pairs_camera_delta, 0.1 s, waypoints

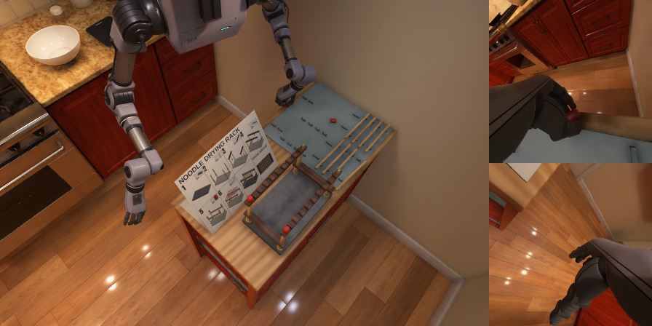R -448 175 1240, -60 29 74, 36 93 -7, 96, tips 15 -12 123, 26 105 124, 5 106 125, -16 106 122, -40 102 103. L 212 -302 1556, 20 53 82, 97 2 -25, 26, tips 15 -25 125, 22 -66 125, 5 -66 125, -11 -40 66, -27 -38 60. Base. Camera 1204, 0 -51 -86

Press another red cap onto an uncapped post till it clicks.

R: position x=+0 y=+0 z=+0 | L: position x=+0 y=+1 z=+1 rotation rx=+0.5 ry=-0.3 rz=-0.5 grip=-21 thumb thumb_x=+0 thumb_y=-9 thumb_z=-1 index index_x=-1 index_y=+8 index_z=+0 middle middle_x=+0 middle_y=+7 middle_z=+0 ring ring_x=+0 ring_y=-1 ring_z=-1 little little_x=+0 little_y=+0 little_z=+0 | base forward=-1 left=+0 turn_left=+0.0
